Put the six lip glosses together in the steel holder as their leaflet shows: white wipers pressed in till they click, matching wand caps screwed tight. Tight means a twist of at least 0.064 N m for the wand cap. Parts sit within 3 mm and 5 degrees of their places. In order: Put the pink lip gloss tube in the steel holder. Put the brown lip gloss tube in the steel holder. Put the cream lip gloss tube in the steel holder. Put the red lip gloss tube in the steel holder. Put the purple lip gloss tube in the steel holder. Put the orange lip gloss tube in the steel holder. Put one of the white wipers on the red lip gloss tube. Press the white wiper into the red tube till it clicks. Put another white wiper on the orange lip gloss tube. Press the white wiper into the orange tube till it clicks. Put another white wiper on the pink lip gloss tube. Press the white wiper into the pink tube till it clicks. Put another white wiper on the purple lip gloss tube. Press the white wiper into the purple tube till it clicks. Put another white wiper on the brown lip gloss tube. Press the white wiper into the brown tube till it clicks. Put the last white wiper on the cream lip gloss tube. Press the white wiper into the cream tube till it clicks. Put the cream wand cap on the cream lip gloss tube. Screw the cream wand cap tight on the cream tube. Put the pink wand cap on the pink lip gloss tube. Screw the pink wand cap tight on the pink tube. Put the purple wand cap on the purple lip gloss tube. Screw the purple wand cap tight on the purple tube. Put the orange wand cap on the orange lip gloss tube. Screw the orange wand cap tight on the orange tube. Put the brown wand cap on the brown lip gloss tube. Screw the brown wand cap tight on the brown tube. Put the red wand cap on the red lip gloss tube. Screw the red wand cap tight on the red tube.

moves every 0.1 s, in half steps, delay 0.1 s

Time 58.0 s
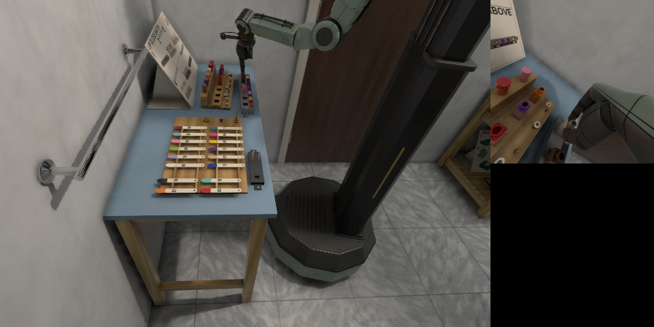C544 R505643566506600497500503600006t520538649i521572650m508554576r487552568e575574491

R504516495506500507500
R501510498
R500504500
hold
hold
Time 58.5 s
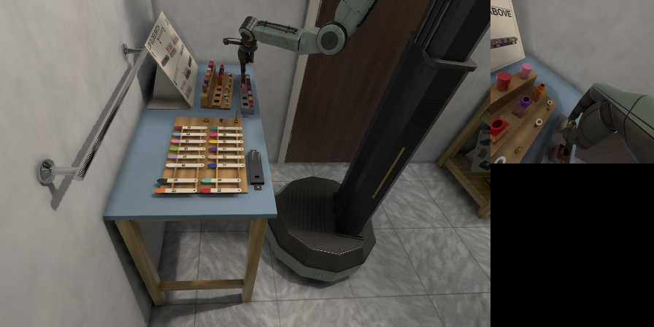C544 R505646566502600501500499600005t520539648i521572650m508554576r487552568e579575487

R501500498500498500500t502509498i501492498
R501500498500496500500t500503499i500497499
Rt500499500i500501500
R500498500500502500500
R500496500t500499500i500501500
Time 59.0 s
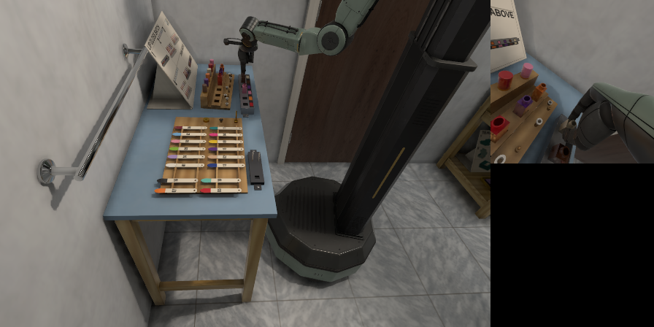C544 R505646566502600501498499600008t520537649i521573650m508554576r487552568e579575487

R500492500
R500478500t500498500i500502500
R497466497
R476464484499502502500
R452470469499504502500m500501504r500498505
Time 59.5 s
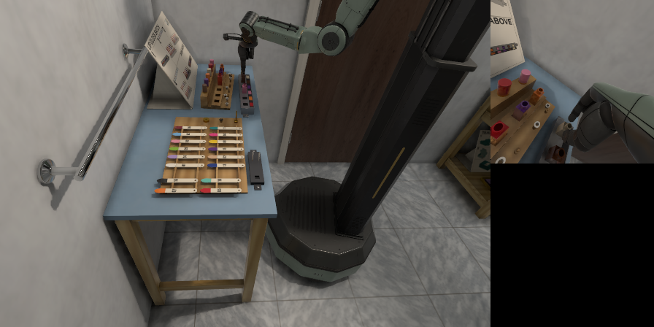C544 R505640565501600501500499600011t519535649i521576650m508554576r487552568e580576487

R434484461498506499500i499501500m500498508r500499506
R425498456498506499500m500496507r500499506
R424504453499506502500m500499507r500499506
R430504455499506502500m499502504r500498505
R445502466m499502504r500498504
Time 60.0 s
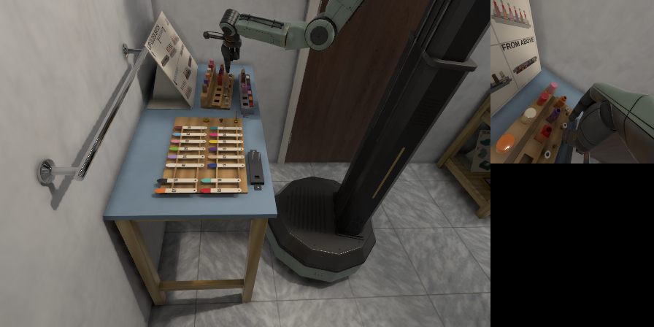C544 R486638553500600500505500600011t519535649i521577650m508552585r487550576e568572487

R462500477499502502500
R481500488m500500502r500500501
R495500496m500499502r500500501
hold
hold
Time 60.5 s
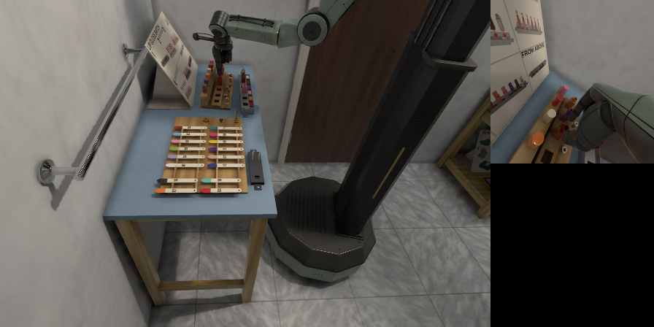C544 R479638549500600500507500600011t519535649i521577650m508553589r487549579e560569487

R500516500
R500534500
R500534500
R502526501
R502514501
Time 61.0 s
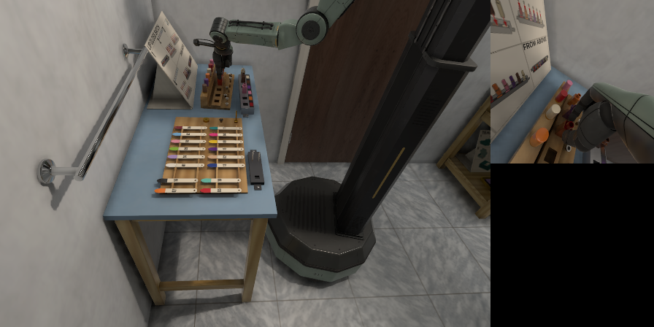C544 R479644549500600500507500600011t519535649i521577650m508552590r487548580e559568488

hold
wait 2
Rt500502500i500498500
R500502500t500505500i501495500
R500502500500498500500t500505500
R500500500500496500500t500505500i501495500
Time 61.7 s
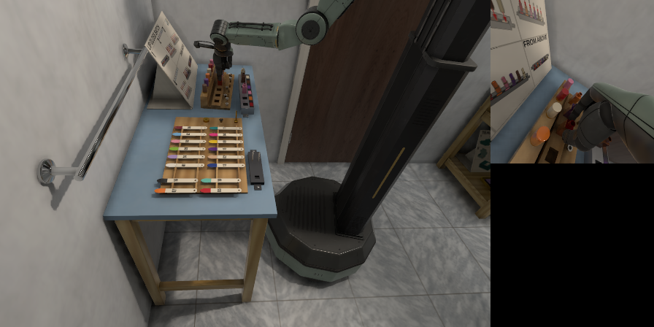C544 R479646549500600500507500600008t519537649i521575650m508552590r487548580e559568488

R500500500t500503499i500496499
R500498500500502500500t501508497i501492497m500500497r500500497
R500480500t502512496i502487496m500500496r500500496
R503460497498502499500i502488496
R529454488497500497500t501513496m500500496r500500497
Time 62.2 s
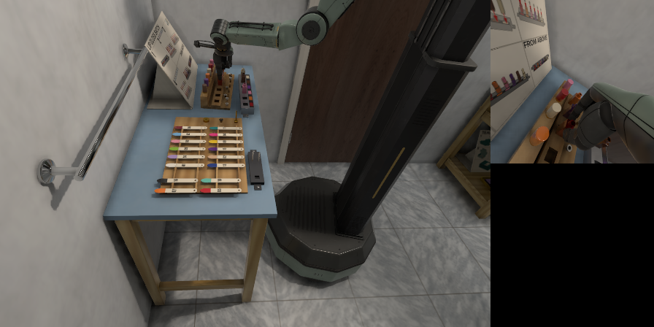C544 R479644549500600500506500600005t520538648i521573650m508553587r487549577e560568488

R554462475497498497500m500500496r500500497
R560478449495496496500m500500496r500500497
R553494425492496492500m500500496r500500497
R534502408493496491500t502512497m500500496r500501497
R516504398492496492500
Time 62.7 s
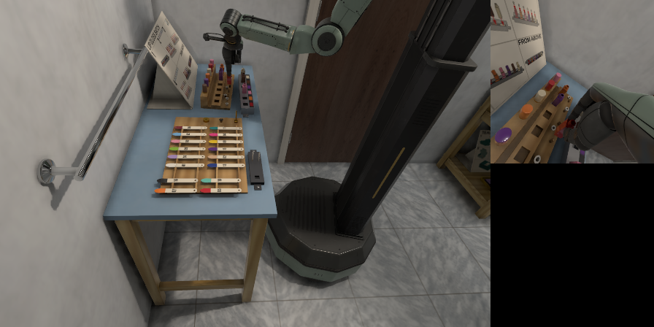C544 R491636538503600496504504600005t519539648i521573650m508553581r487549572e573575481

R511502396492496492500m500500497r500501497
R518502401492496492500
R540500415492496492500m500501498r500501498
R561502432492496492500
R557508457492496492500m500501499r499502499
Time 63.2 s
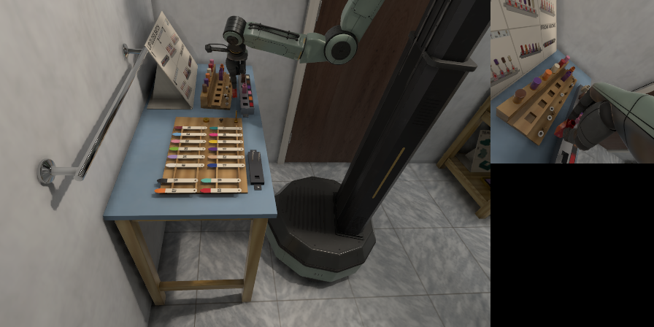C544 R498636511510599491501509600005t520539648i521573650m508553577r487550569e582577474

R542514478492498492500
R521510491
R505504498
hold
hold
